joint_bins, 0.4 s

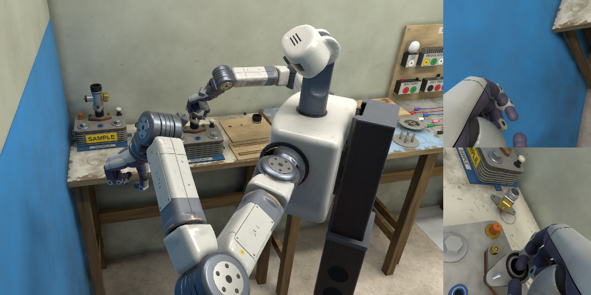R joints 77 67 -75 119 55 -77 63, 541 -301 137, 0 0 -100, 98 -18 0, 5, tips 18 33 107, 19 60 108, 7 45 70, -10 41 62, -21 40 56. L joints 102 94 -65 133 94 -87 35, 375 353 293, 0 0 -100, -100 9 0, 7, tips 18 -31 107, 18 -63 108, 6 -43 74, -10 -40 66, -21 -39 60. Torso joints 649. Base. Camera -123 975 879, 34 -78 -52, -91 -42 3

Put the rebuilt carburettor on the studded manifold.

137 127 135 127 139 117 122 13 128 128 128 128 128 128 128 128 128 128 128 130 127 128 129 128 128 128 128 128 128 128 19 128 128 128 128 128 128 128 128 128 128 128 128 128 128 128 128 128 128 128
